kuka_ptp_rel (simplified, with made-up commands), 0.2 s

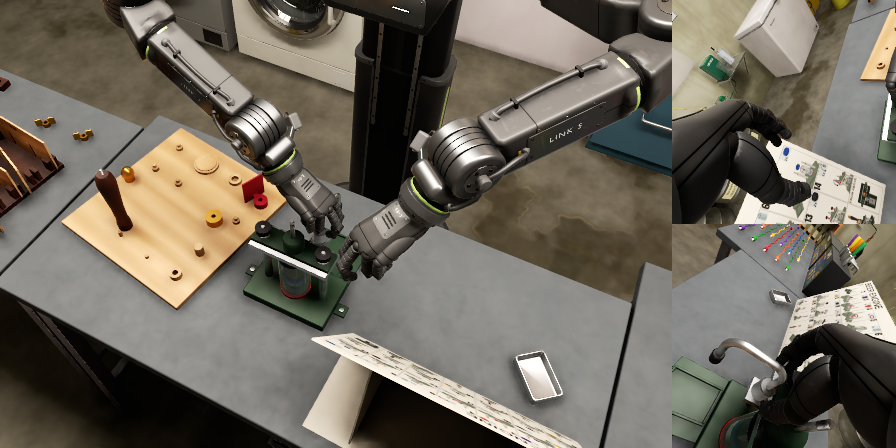R joints 84 22 -107 97 88 -34 -9, 448 67 190, -3 2 -100, 13 99 1, 39, tips 13 13 105, 20 65 106, 5 65 106, -8 34 55, -18 33 49. L joints 114 54 -123 101 99 -37 3, 558 205 321, 0 0 -100, -76 64 0, 50, tips 12 -8 104, 20 -70 106, 5 -71 105, -8 -34 56, -18 -33 50. Torso joints 805. Base. Camera 964 340 985, -53 -25 -81, -45 89 2

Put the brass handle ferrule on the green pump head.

R: PTP_REL {A1 3.71, A2 3.72, A3 0.55, A4 5.55, A5 -2.76, A6 -1.44, A7 7.79}
R: GRIP(46.0)
R: SET_little({little_x -0.4, little_y -0.2, little_z 0.9})
L: GRIP(49.6)
